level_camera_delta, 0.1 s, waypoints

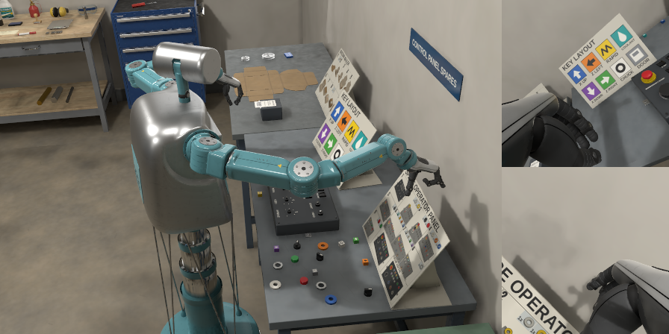R 496 997 1424, 14 99 2, 98 -14 10, 69, tips 15 -10 124, 16 103 125, 6 43 78. L -133 985 2126, 0 100 1, -95 0 -32, 8, tips 15 -35 125, 24 -58 125, 6 -59 126. Base. Camera 1304, -3 53 85, 100 6 0

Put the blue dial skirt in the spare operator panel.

R495497497500494500495t500505500i499495500m500500496 L501500501500500500501t500501500i500499500m500500499 B500500500
